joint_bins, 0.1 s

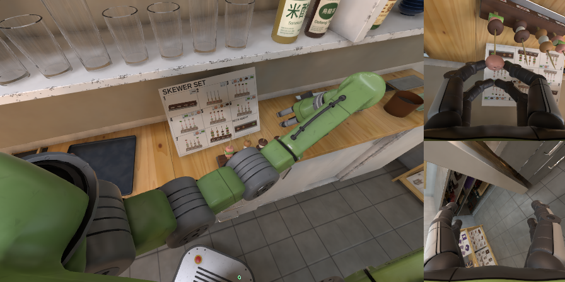R joints 47 -13 46 91 82 131 -17, 215 -616 100, -44 -61 -66, -1 74 -67, 126, tips 18 -74 147, 18 74 147, -18 74 147, -18 -74 147. L joints -41 51 25 45 78 152 97, 620 -76 215, 38 43 -82, -75 66 0, 25, tips 18 21 146, 18 -20 147, -18 -8 143, -18 8 142. Torso joints 674. Base. Head 19 52. Camera 104 22 663, 58 21 -79, 33 -94 0

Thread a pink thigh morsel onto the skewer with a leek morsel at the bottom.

128 128 128 128 128 128 128 255 128 128 128 128 128 128 128 128 128 128 128 128 128 128 128 129 128 128 128 21 128 128 128 128 128 128 128 128 128 128 128 128 128 128 128 128 128 128
